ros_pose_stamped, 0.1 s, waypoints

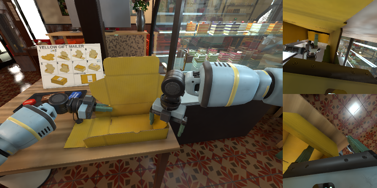R 534 -133 37, 0 1 -100, -56 -83 -1, 110. L 647 107 59, 3 -97 -24, 100 3 3, 2. Base. Camera 242 -8 409, 83 -7 -56, -9 -100 0
right_pose: {position: {x: 0.5345, y: -0.1331, z: 0.0372}, orientation: {x: -0.957, y: 0.291, z: 0.000, w: 0.004}}
right_gripper: {position: 0.1098}
left_pose: {position: {x: 0.6469, y: 0.1073, z: 0.0593}, orientation: {x: 0.555, y: 0.557, z: -0.423, w: 0.451}}
left_gripper: {position: 0.0024}
base: {forward: 0.0000, left: 0.0000, turn_left: 0.000}

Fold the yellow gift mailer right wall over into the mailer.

right_pose: {position: {x: 0.5665, y: -0.1459, z: 0.0362}, orientation: {x: -0.994, y: 0.112, z: -0.001, w: 0.000}}
left_pose: {position: {x: 0.6468, y: 0.1067, z: 0.0553}, orientation: {x: 0.559, y: 0.557, z: -0.421, w: 0.448}}
left_gripper: {position: 0.0001}
base: {forward: 0.0001, left: 0.0003, turn_left: 0.000}
